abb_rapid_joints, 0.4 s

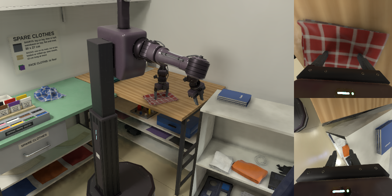R joints 62 88 -84 130 -52 -29 31, 411 -320 971, 42 0 -91, 91 1 42, 40. L joints 63 25 -92 75 -71 -20 39, 475 111 816, 0 1 -100, 99 -14 0, 96. Torso joints 822. Base. Camera -737 -1204 1661, 57 70 -43, 78 -62 2
T_ROB_R: MoveAbsJ [62.2,88.3,-83.5,129.9,-51.7,-29.0,30.6], vmax, fine, tool0;
T_ROB_R: g_MoveTo 39.7;
T_ROB_L: MoveAbsJ [62.8,25.1,-91.5,75.3,-70.6,-20.4,39.3], vmax, fine, tool0;
T_ROB_L: g_MoveTo 96.1;
Set_torso [821.5];
Set_base [0.0,0.0,0.0];

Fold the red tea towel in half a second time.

T_ROB_R: MoveAbsJ [62.3,88.3,-83.4,129.9,-52.0,-28.9,30.8], vmax, fine, tool0;
T_ROB_L: MoveAbsJ [62.7,20.3,-91.1,72.0,-71.4,-20.8,51.4], vmax, fine, tool0;
T_ROB_L: g_MoveTo 96.2;
Set_torso [820.3];
